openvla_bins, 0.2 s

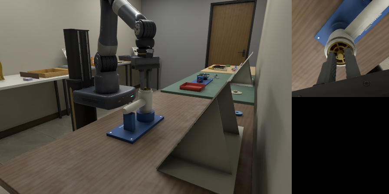R -2 -48 760, 1 96 28, -88 14 -46, 18. Base. Camera 1183, 0 -96 -28

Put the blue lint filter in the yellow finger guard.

130 117 126 128 128 128 41 128 128 128
